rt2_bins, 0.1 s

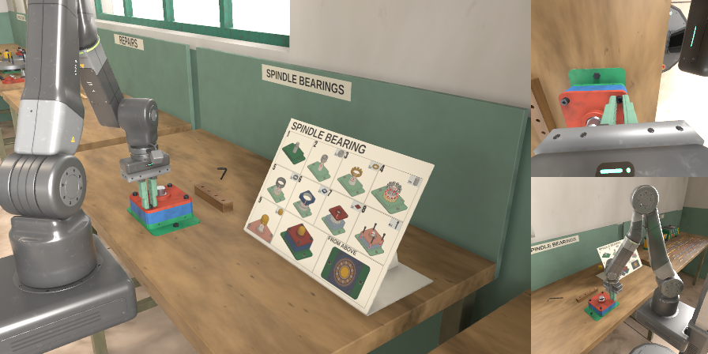R 316 165 71, 0 0 -100, -100 -7 0, 11. Base. Camera -71 -929 576, 52 77 -37, 83 -56 -2

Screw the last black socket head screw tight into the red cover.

0 128 128 127 128 129 91 195 128 128 128
